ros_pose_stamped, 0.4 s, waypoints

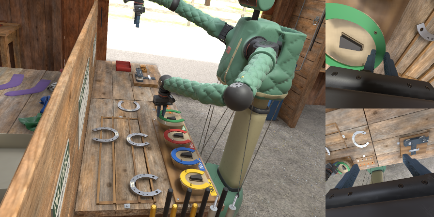R 755 -270 1370, 0 0 -100, 0 -100 0, 110. L 616 208 944, 1 0 -100, 99 17 1, 21. Base. Camera 977 1530 1664, -24 -86 -44, -97 19 15
right_pose: {position: {x: 0.7550, y: -0.2699, z: 1.3702}, orientation: {x: 1.000, y: 0.000, z: -0.001, w: 0.001}}
right_gripper: {position: 0.1100}
left_pose: {position: {x: 0.6159, y: 0.2082, z: 0.9437}, orientation: {x: 0.646, y: 0.763, z: 0.002, w: 0.002}}
left_gripper: {position: 0.0210}
base: {forward: 0.0000, left: 0.0000, turn_left: 0.000}

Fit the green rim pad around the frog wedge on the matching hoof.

right_pose: {position: {x: 0.7554, y: -0.2700, z: 1.3699}, orientation: {x: 1.000, y: 0.000, z: -0.001, w: 0.001}}
left_pose: {position: {x: 0.6161, y: 0.2072, z: 0.9426}, orientation: {x: 0.646, y: 0.763, z: 0.002, w: 0.001}}
left_gripper: {position: 0.0172}
